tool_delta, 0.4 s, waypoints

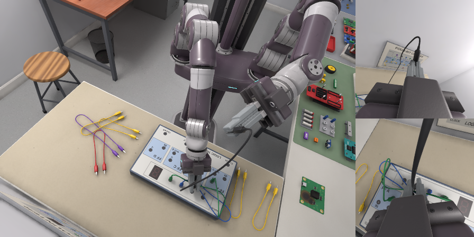R 146 704 185, 8 78 -62, -99 1 -11, 12. L 152 328 201, -77 18 -62, -63 -42 65, 3. Base. Camera 806, 10 83 55, 99 -12 0

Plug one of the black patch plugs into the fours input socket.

R497499506500500500488 L500500500500500500498 B500500500
